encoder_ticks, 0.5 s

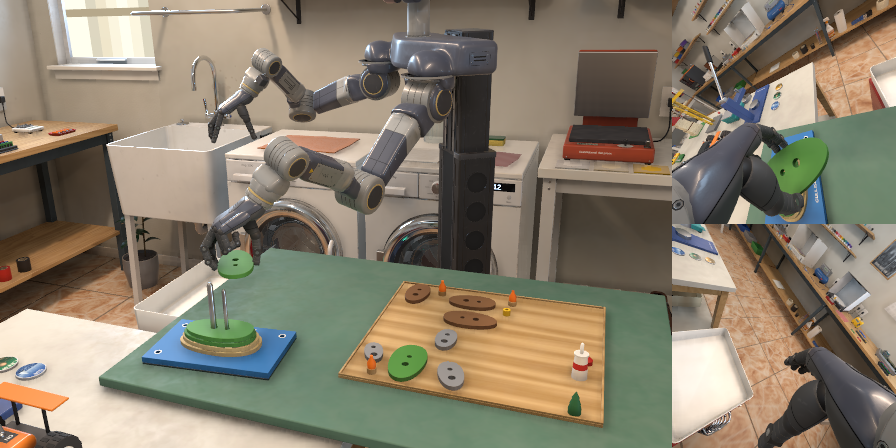R joints 39 75 -59 101 49 -97 43, 541 -174 278, 0 0 -100, 100 0 0, 96, tips 15 -12 123, 21 106 124, 4 106 125, -13 107 122, -28 104 102. L joints 33 58 12 56 15 -86 -45, 593 507 162, 1 2 -100, -100 9 0, 67, tips 15 -6 124, 23 -88 125, 6 -88 125, -10 -42 57, -22 -41 51. Torso joints 596. Base. Camera 640 1748 657, -19 -93 -33, -98 21 -3
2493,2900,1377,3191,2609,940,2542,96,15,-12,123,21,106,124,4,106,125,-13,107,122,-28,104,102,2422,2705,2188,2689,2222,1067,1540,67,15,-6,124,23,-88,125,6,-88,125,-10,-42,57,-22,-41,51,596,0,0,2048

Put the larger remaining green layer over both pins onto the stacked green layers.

2493,2899,1377,3192,2608,940,2542,96,15,-12,123,21,106,124,4,106,125,-13,107,122,-28,104,102,2377,2741,2166,2665,1969,1170,1971,52,16,-24,123,23,-79,126,6,-80,124,-10,-42,56,-21,-41,52,596,0,0,2048
